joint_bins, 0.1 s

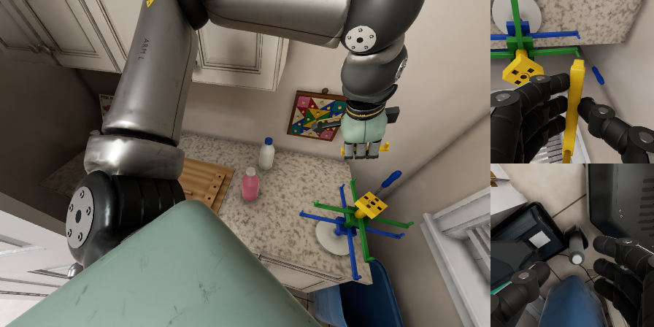R joints 12 30 -123 49 4 -18 27, 61 -326 558, -1 0 -100, 0 100 0, 40, tips 0 -30 145, 23 28 146, 0 28 146, -23 28 146. L joints 131 32 -103 118 -69 8 29, 536 68 1373, 46 -18 -87, 80 52 31, 6, tips 0 13 144, 23 -10 147, 0 -10 146, -23 -11 146. Torso joints 937. Base. Head 45 48. Camera 109 55 1662, 47 47 -74, 70 -71 0

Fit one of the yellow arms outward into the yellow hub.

128 129 128 130 128 127 128 81 128 128 128 128 128 128 128 128 128 128 128 128 131 117 130 115 128 139 113 0 128 128 128 128 128 128 128 128 128 128 128 128 127 128 128 128 128 128
